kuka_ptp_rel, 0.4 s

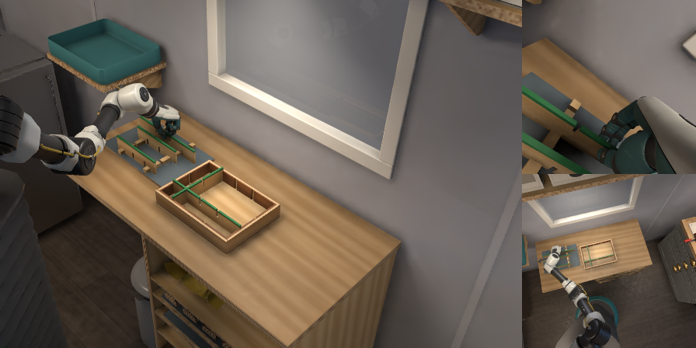R joints 39 6 52 -20 -59 42, 638 -353 904, 4 -2 -100, 78 -62 4, 1, tips 15 39 125, 24 55 125, 6 55 125, -10 40 64, -21 39 58. Torso joints 440. Base. Camera -884 -777 1974, 78 6 -62, 10 -99 3

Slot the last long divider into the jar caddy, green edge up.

PTP_REL {A1 0.54, A2 0.40, A3 7.20, A4 1.74, A5 -7.20, A6 -3.18}
GRIP(0.0)
SET_ring({ring_x 0.1, ring_y -0.2, ring_z -3.6})
SET_little({little_x 0.5, little_y 0.1, little_z -1.8})
